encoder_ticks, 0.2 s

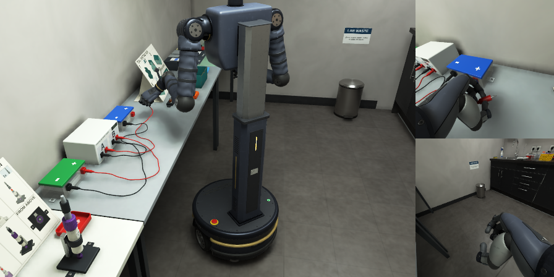R joints -8 16 -23 113 -40 -92 132, 437 -292 105, 61 -8 -79, -12 -99 1, 13, tips 17 27 106, 17 67 107, 6 43 74, -10 40 66, -22 39 59. L joints -13 13 -5 112 -31 -84 113, 413 361 71, 44 3 -90, 9 -100 1, 1, tips 17 -35 106, 19 -56 107, 7 -46 62, -10 -43 55, -22 -42 50. Torso joints 817. Base. Camera -1361 915 885, 76 -41 -50, -48 -88 -2
1954,2232,1788,3337,1597,1001,3546,13,17,27,106,17,67,107,6,43,74,-10,40,66,-22,39,59,1898,2194,1991,3323,1698,1089,3331,1,17,-35,106,19,-56,107,7,-46,62,-10,-43,55,-22,-42,50,817,0,0,2048

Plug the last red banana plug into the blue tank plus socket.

1954,2231,1787,3337,1596,1000,3546,13,18,27,106,17,67,107,6,43,74,-10,41,66,-22,39,59,1925,2190,1977,3299,1678,1010,3406,0,20,-47,100,21,-46,101,7,-46,62,-11,-44,55,-22,-41,51,817,0,0,2048
